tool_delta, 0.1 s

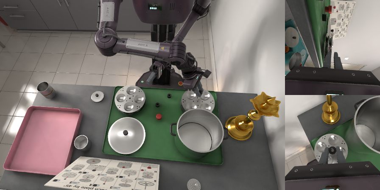R 224 814 451, 43 86 -26, -51 0 -86, 23. L -30 944 609, -54 0 -84, 0 -100 0, 8. Base. Camera 996, -6 88 48, 100 7 0

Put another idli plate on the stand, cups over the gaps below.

R502487509500500501490 L487499531501500500501 B500500500
